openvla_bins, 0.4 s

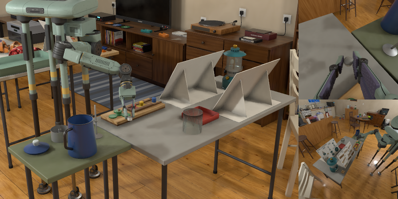R -101 75 2102, 12 92 -39, -99 7 -14, 23. Base. Camera 920, 0 -93 -37

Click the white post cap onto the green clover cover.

98 86 169 127 115 122 22 128 128 128
